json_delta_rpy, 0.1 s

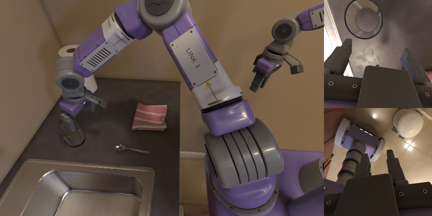R 400 -20 197, 0 1 -100, 65 -76 -1, 33. L 239 640 139, 9 24 -97, 94 -35 0, 94. Camera -148 309 638, 67 5 -74, 8 -100 0

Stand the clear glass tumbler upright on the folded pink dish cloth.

{"left": {"position": {"x": -5.3, "y": 9.3, "z": 3.2}, "rotation": {"roll": -0.3, "pitch": 0.1, "yaw": 0.4}}}
